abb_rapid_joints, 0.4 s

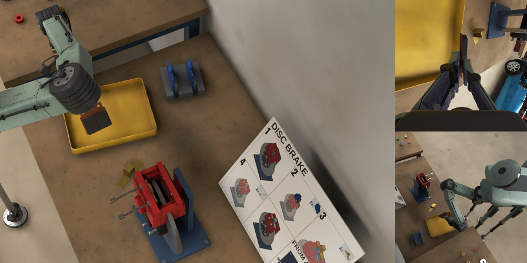R joints 6 120 -96 132 106 -111 88, 504 167 136, 40 -57 -71, 36 -62 70, 5. Torso joints 588. Base. Camera 857 -844 1722, -2 51 -86, 100 6 2
MoveAbsJ [6.4,120.2,-95.8,131.6,106.1,-110.7,87.7], vmax, fine, tool0;
g_MoveTo 4.5;
Set_torso [588.3];
Set_base [0.0,0.0,0.0];

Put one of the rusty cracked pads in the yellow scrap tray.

MoveAbsJ [-1.4,115.9,-105.6,130.3,102.0,-109.2,90.4], vmax, fine, tool0;
g_MoveTo 0.2;
Set_torso [587.2];
